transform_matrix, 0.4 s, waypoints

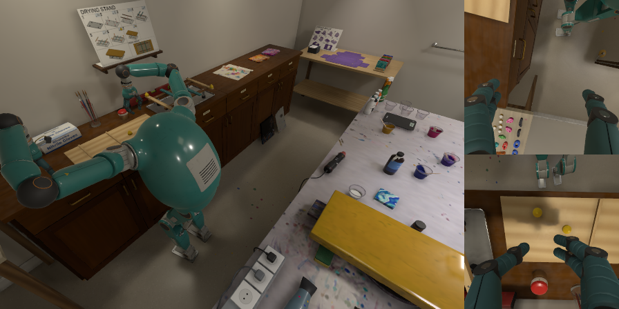R 406 -156 292, -1 -1 -100, 11 99 -1, 38, tips 0 -28 145, 12 27 147, -12 27 147. L 276 424 343, 1 0 -100, -100 0 -1, 126, tips 0 75 145, 12 -74 146, -12 -74 147. Base. Camera -685 609 1007, 35 -65 -67, -88 -48 0
right matrix: -0.994 0.110 -0.010 0.406 0.110 0.994 -0.006 -0.156 0.009 -0.007 -1.000 0.292; gripper: 0.038; thumb: 0.000 -0.028 0.145; index: 0.012 0.027 0.147; middle: -0.012 0.027 0.147
left matrix: -0.003 -1.000 0.009 0.276 -1.000 0.003 0.001 0.424 -0.001 -0.009 -1.000 0.343; gripper: 0.126; thumb: 0.000 0.075 0.145; index: 0.012 -0.074 0.146; middle: -0.012 -0.074 0.147
base: 0.000 0.000 0.000

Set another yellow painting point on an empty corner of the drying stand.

right matrix: -0.994 0.110 -0.003 0.425 0.110 0.994 -0.002 -0.088 0.002 -0.002 -1.000 0.245; thumb: 0.000 -0.028 0.146; middle: -0.012 0.026 0.147
left matrix: -0.003 -1.000 0.010 0.276 -1.000 0.003 -0.001 0.424 0.001 -0.010 -1.000 0.343; index: 0.012 -0.074 0.147
